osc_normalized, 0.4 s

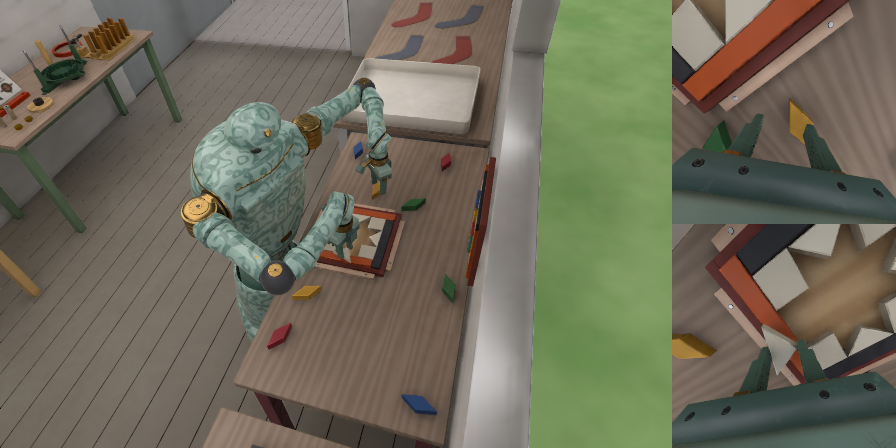R 410 31 69, 0 -1 -100, 3 100 -1, 37. L 327 349 63, -1 -1 -100, -88 47 0, 57. Base. Camera 1051 -672 1242, -46 49 -74, 79 61 -9

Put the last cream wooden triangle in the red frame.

[-0.112, 0.213, -0.051, -0.003, -0.007, 0.463, 0.43, 0.170, 0.454, -0.006, 0.006, 0.005, 0.117, -0.03, 0.000, 0.000, 0.000]
